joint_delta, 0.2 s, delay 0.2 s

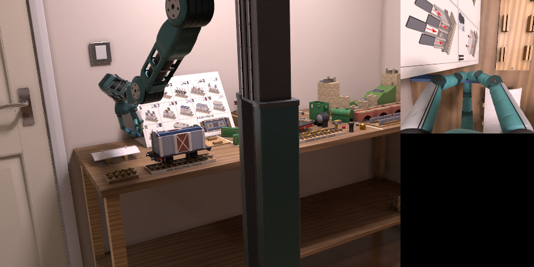R joints 61 41 57 -44 -71 -138, 245 -538 71, -29 -8 -95, 23 96 -15, 5, tips 0 -9 152, 7 4 152, -13 8 153. Torso joints 676. Base. Camera 264 1103 436, -16 -96 -24, -98 18 -7

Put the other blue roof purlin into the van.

R500499492498506506495t500504498i493496496m510494495 T545 B500500500
